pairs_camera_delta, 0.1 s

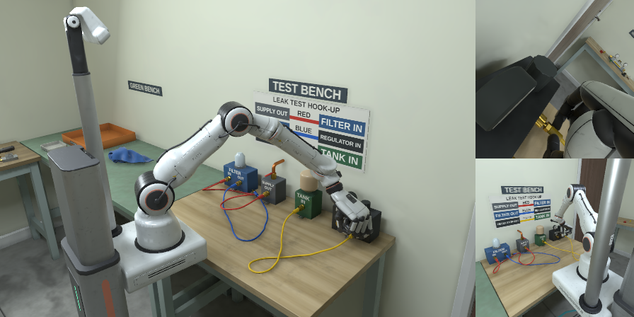R 433 301 1474, -2 95 31, 78 21 -59, 0, tips 25 50 154, 27 80 156, 9 64 89, -14 61 79, -31 59 73. Base. Camera 874, -3 -93 -37

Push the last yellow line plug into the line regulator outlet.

position x=+4 y=-4 z=+3 rotation rx=-0.1 ry=-0.3 rz=-0.2 grip=-1 thumb thumb_x=+3 thumb_y=+15 thumb_z=-7 index index_x=+2 index_y=-14 index_z=-8 middle middle_x=+0 middle_y=+0 middle_z=+0 ring ring_x=-1 ring_y=+0 ring_z=+0 little little_x=+1 little_y=+0 little_z=+0 | base forward=+0 left=+0 turn_left=+0.0
